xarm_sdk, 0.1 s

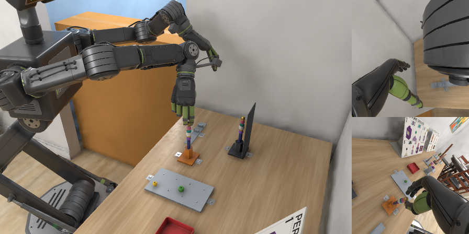R 582 -112 953, 1 -1 -100, 5 -100 1, 16, tips 15 31 124, 24 62 126, 6 63 125, -10 40 66, -21 39 59. L 597 108 1046, 0 0 -100, -100 0 0, 96, tips 15 12 123, 21 -106 124, 4 -106 125, -13 -107 122, -28 -104 102. Base. Camera 660 -936 1515, -12 82 -56, 99 14 -1
right.set_servo_cartesian([581.5, -111.6, 953.4, 179.5, -0.3, 2.7])
right.set_gripper_position(144)
right.move_thumb(14.5, 31.2, 123.8)
right.move_index(23.7, 62.1, 125.8)
right.move_middle(5.8, 62.6, 124.7)
right.move_ring(-9.9, 40.1, 65.9)
right.move_little(-21.1, 39.4, 59.2)
left.set_servo_cartesian([597.1, 108.3, 1045.7, 179.9, 0.0, -90.0])
left.set_gripper_position(850)
left.move_thumb(15.1, 12.0, 123.1)
left.move_index(21.1, -105.7, 124.2)
left.move_middle(4.0, -106.2, 125.3)
left.move_ring(-12.5, -106.9, 121.5)
left.move_little(-28.1, -104.4, 102.2)
base.move(0.0, 0.0, 0.0)

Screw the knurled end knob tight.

right.set_servo_cartesian([582.1, -112.5, 955.3, 179.5, -0.3, 23.2])
right.set_gripper_position(75)
right.move_thumb(14.5, 34.2, 124.8)
right.move_index(23.7, 56.4, 125.8)
right.move_middle(6.8, 58.6, 125.7)
right.move_ring(-10.0, 40.4, 65.3)
right.move_little(-21.1, 38.6, 60.0)
left.set_servo_cartesian([597.1, 108.6, 1045.7, 179.9, 0.0, -90.0])
base.move(0.1, 0.1, 0.0)
